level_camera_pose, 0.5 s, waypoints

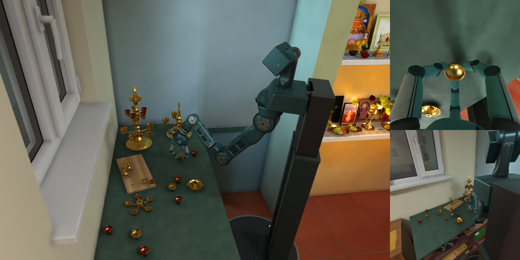R -55 976 1330, 0 100 0, 96 0 29, 35, tips 0 -25 152, 23 13 152, -23 13 152. Base. Camera 1019, 2 51 86, 100 -3 0
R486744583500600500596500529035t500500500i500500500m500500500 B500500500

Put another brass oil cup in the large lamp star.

R494729619500600500600500491020t500507497i490494496m510494496
